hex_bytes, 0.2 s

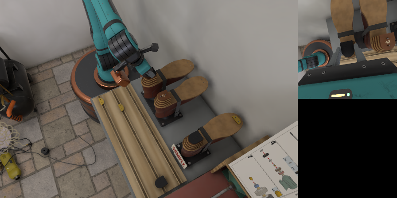R -1 710 557, 40 89 22, 47 0 -88, 40. Camera 1707, 0 86 50, 100 0 0

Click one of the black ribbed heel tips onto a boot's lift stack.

8088038007FA80080EA9A
